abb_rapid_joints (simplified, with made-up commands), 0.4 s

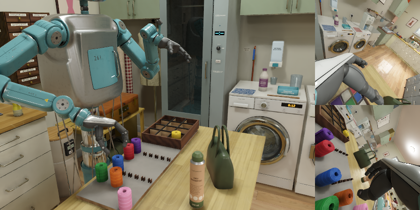R joints -14 67 -14 113 19 -14 15, 431 -363 143, 47 -11 -87, 73 60 32, 47, tips 15 16 124, 21 78 125, 4 78 125. L joints 32 22 -23 143 7 -110 124, 464 165 394, 67 -59 -45, -48 -81 35, 96, tips 15 12 123, 21 -106 124, 4 -106 125. Torso joints 410. Base. Camera 922 -1004 551, -43 85 -31, 90 44 -2
T_ROB_R: MoveAbsJ [-14.0,67.5,-14.5,112.6,19.3,-14.0,15.4], v10, fine, tool0;
T_ROB_R: g_MoveTo 47.2;
T_ROB_R: Set_thumb [15.2,15.6,124.0];
T_ROB_R: Set_index [21.2,77.8,125.2];
T_ROB_R: Set_middle [3.9,77.8,125.0];
T_ROB_L: MoveAbsJ [31.6,21.7,-23.4,143.3,6.8,-109.9,124.4], v10, fine, tool0;
T_ROB_L: g_MoveTo 96.0;
T_ROB_L: Set_thumb [15.1,11.9,123.1];
T_ROB_L: Set_index [21.2,-105.6,124.2];
T_ROB_L: Set_middle [4.1,-106.2,125.3];
Set_torso [410.0];
Set_base [0.0,0.0,0.0];

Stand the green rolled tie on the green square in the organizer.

T_ROB_R: MoveAbsJ [-17.5,72.9,-13.3,114.6,34.0,-21.6,4.2], v150, fine, tool0;
T_ROB_R: g_MoveTo 47.4;
T_ROB_R: Set_thumb [15.1,15.9,124.0];
T_ROB_R: Set_index [20.7,78.4,124.9];
T_ROB_R: Set_middle [3.9,77.2,125.0];
T_ROB_L: MoveAbsJ [31.4,21.8,-23.4,143.2,6.7,-109.6,124.4], v10, fine, tool0;
Set_torso [411.0];
Set_base [0.0,-0.1,0.0];
